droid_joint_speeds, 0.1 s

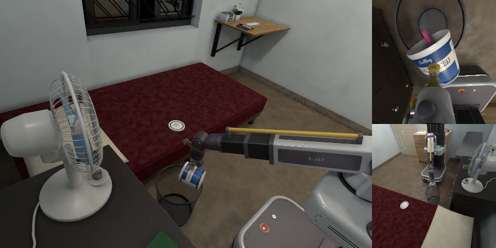R joints -22 68 72 77 0 -65 -166, 598 222 137, 4 2 -100, 14 -99 -1, 0. Torso joints 379. Camera 168 816 975, 52 -59 -62, -67 -73 14

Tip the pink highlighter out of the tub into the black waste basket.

[-0.01, -0.01, 0.063, 0.062, -0.01, -0.46, 0.06, 1.00, 0.000]
